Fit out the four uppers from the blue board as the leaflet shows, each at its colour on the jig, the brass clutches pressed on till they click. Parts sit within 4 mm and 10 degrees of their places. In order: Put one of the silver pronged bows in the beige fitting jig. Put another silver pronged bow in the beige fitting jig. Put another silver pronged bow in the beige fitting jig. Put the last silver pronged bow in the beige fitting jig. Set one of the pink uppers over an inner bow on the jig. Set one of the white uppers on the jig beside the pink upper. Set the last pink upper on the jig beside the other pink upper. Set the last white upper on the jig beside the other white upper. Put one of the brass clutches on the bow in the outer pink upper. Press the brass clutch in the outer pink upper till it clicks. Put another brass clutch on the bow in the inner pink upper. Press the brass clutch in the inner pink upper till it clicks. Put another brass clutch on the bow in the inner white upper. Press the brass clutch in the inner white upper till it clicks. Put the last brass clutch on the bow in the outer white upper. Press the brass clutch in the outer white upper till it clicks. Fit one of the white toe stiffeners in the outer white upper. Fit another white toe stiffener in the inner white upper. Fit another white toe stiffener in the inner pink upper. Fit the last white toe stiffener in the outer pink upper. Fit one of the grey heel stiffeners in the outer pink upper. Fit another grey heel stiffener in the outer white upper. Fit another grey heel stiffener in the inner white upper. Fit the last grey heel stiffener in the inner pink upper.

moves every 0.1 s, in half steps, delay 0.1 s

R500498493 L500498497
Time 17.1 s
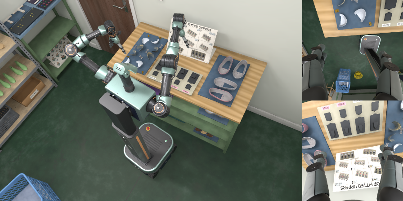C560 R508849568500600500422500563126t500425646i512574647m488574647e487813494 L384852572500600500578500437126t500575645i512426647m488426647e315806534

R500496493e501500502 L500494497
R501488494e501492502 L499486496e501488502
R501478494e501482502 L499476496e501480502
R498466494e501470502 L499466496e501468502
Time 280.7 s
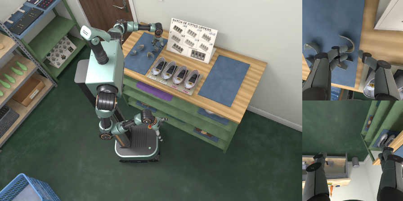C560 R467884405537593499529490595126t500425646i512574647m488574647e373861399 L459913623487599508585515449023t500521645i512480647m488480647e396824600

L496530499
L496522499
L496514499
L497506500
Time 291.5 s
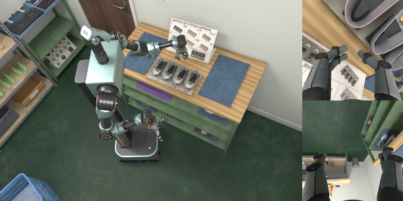C560 R467884405537593499529490595126t500425646i512574647m488574647e373860398 L510909579499600508404501473024t500521645i512480646m488480646e433849562

L462498546500406500500
L462498546500404500500
L463498548501402499500
L463498545504404498500
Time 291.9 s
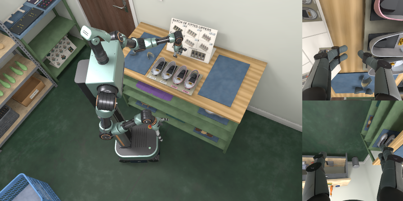C560 R467884405537593499529490595126t500425646i512574647m488574647e373860398 L502908589494600505445501417024t500521645i512480646m488480646e428846570

L462498546504406501500
L463496545504406501500
L462496546506402500500
L462496546507402501500
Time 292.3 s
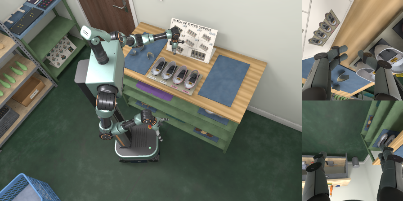C560 R467884405537593499529490595126t500425646i512574647m488574647e373860398 L495908599491600503510504401024t500521645i512480646m488480646e424843577

L462498546507404501500
L462498546507404501500
L462498546509404503500
L463498545509406505500
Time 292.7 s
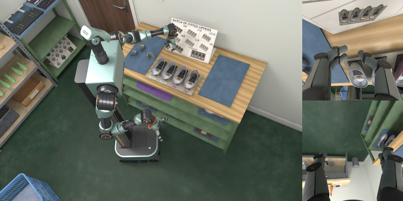C560 R467884405537593499529490595126t500425646i512574647m488574647e373860398 L487908610488599501572509431024t500521645i512480646m488480646e419839584

L464498541510412504500
L469498536509422503500
L473500529507436504500
L478500523506448503500
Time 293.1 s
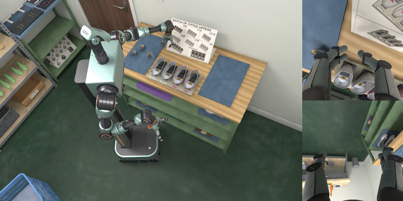C560 R467884405537593499529490595126t500425646i512574647m488574647e373860398 L480909618485599499598514485024t500521645i512480646m488480646e417835589

L488502513504466501500
L492502509504480501500
L496500502
L496498499500498500500
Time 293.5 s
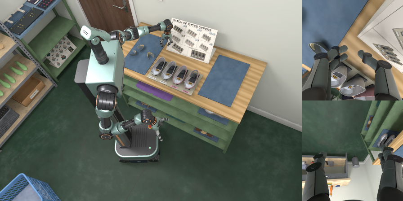C560 R467884405537593499529490595126t500425646i512574647m488574647e373860398 L478909621484599498598516507024t500521645i512480646m488480646e417834590

L497498497
hold
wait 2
L500496497
L500496494
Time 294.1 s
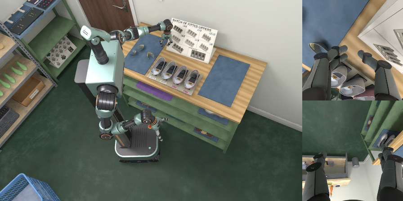C560 R467884405537593499529490595126t500425646i512574647m488574647e373860398 L478910621484599498598516507024t500521645i512480646m488480646e417834590

hold
L497498497
hold
hold
B500499504
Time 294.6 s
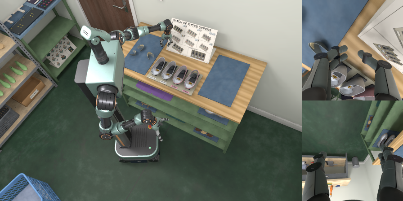C560 R467884405537593499529490595126t500425646i512574647m488574647e373860398 L478910621484599498598516507024t500521645i512480646m488480646e417834590

B501498516
B502496534
B502494550
B502493560
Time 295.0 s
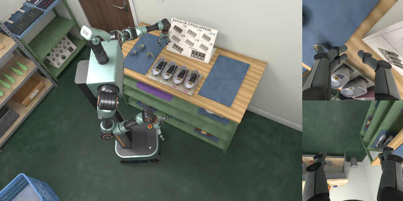C560 R471884408537593500524490597126t500425646i512574647m488574647e377860397 L471909625484599497598516512024t500521645i512480646m488480646e411834590

B503492566
B503492568
B503493563
B502494552
